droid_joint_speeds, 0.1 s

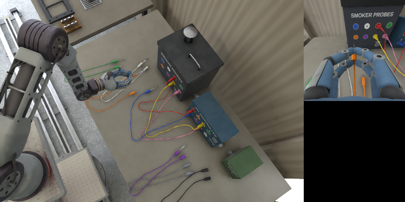R joints -40 68 119 39 -76 95, 667 260 153, 94 0 -34, 0 -100 0, 0, tips 18 -6 145, 18 6 144, -18 8 146, -18 -10 146. Torso joints 615. Base. Camera 538 -224 1175, 15 29 -95, 88 -47 0

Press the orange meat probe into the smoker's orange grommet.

[0.40, -0.03, -0.33, -0.43, 0.25, -0.26, 1.00, 0.000, 0.000, 0.000, 0.000, 0.000, 0.000, 0.000, 0.000, 0.000, 0.000, 0.000, 0.000, 0.000, 0.000, 0.000, 0.00]
